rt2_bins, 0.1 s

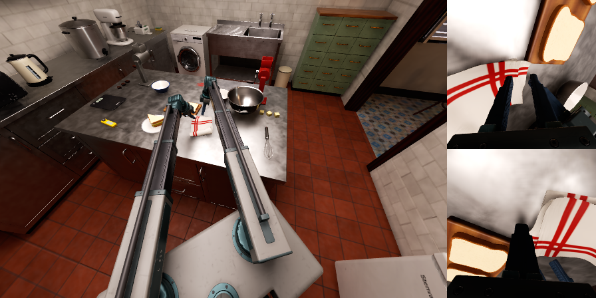R 869 -341 24, 10 28 -95, -94 35 0, 0. L 840 -265 58, 39 -44 -81, 79 -30 54, 28. Camera 29 -39 708, 54 -31 -78, -49 -87 0

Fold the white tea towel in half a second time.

0 128 128 128 128 128 128 255 123 137 128 122 137 124 165
